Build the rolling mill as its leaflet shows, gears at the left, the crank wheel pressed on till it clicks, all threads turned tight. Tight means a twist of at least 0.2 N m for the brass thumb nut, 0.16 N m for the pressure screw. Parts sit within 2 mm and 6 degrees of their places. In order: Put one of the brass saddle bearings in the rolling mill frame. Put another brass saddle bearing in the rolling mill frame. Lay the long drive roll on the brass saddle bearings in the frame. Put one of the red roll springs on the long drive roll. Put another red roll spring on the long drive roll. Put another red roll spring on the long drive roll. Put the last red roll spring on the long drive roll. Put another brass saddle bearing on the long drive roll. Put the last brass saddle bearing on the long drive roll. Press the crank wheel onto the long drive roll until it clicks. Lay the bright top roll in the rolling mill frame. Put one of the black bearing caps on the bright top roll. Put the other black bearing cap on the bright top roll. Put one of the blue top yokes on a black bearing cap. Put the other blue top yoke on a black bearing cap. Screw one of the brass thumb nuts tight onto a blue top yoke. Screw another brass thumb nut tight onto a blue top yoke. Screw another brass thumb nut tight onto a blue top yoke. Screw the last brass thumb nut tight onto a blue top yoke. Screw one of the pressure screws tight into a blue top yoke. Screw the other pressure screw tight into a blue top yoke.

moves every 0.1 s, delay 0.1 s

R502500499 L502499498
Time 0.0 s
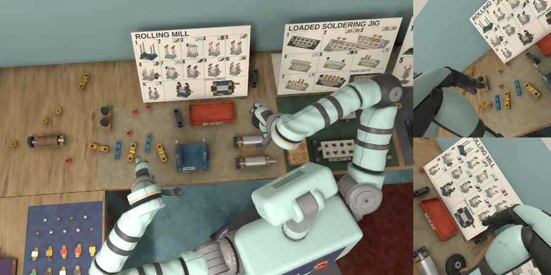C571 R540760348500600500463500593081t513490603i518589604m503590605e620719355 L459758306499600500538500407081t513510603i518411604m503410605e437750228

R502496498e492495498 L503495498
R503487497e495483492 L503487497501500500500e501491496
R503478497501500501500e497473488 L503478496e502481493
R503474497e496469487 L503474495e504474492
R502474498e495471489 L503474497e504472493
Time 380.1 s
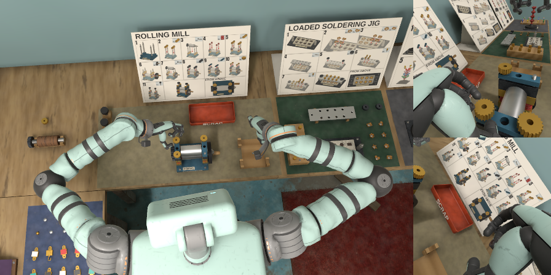C571 R541787351500600499457501590023t513515590i513564592m505537562e619754302 L475805349550577460438500422022t513485591i513437592m506463562e380776303

L500498498500482500500
L499499498500482500500
L500499498500483500500
L500499499501489500500
hold
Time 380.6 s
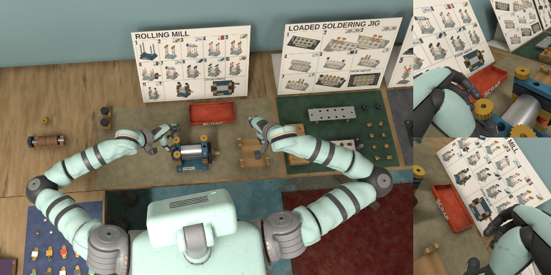C571 R541787351500600499457501590023t513515590i513564592m505537562e619754302 L475805349561577479467500405022t513485591i513437592m506463562e376775299

L500499499
Lt500497500i500503500
Lt501495500i501505500
hold
Lt501496500i501505500
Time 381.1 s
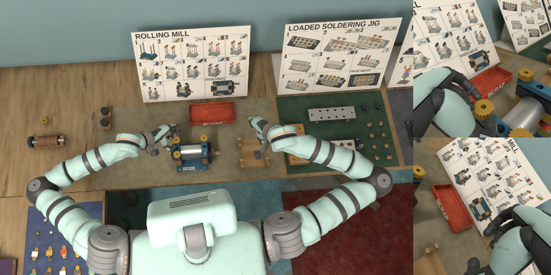C571 R541787351500600499457501590023t513515590i513564592m505537562e619754302 L475805349561577481471500404018t514482591i514440592m506463562e376776298

Li500505500
Lt500498500i500505500
Lt500498500i500501500
Lt500498498i501504498
Lt501489495i503512493m500500498
Lt502481491i504519488m500500497
L500498498500501500500t502479490i504520487
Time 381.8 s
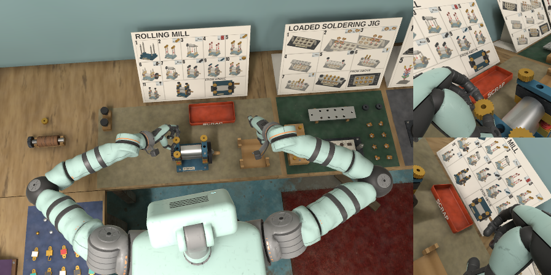C571 R541787351500600499457501590023t513515590i513564592m505537562e619754302 L475805349561577481471500404011t515478590i516445591m506463561e376776298

L500498499500507500500t502478489i504522486m500500497
L500499499500513500500
L500499499500516500500m500500497
L500499499500517500500i505522487
L501498498500517500500
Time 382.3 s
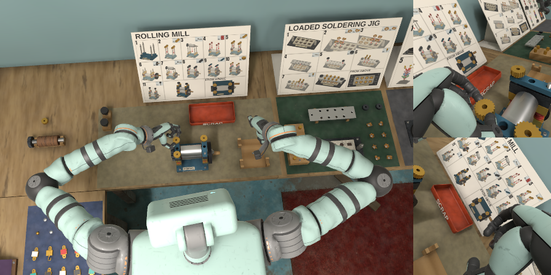C571 R541787351501600499457501590023t513515590i513564592m505537562e619754302 L475805349556577469452500412011t517478592i515446591m506463557e377773301

L501498498500516500500t500477486m500500498
L501498497500517500500
L501498497500517500500
L502498497500518500500m500500498
L503498496500518500500
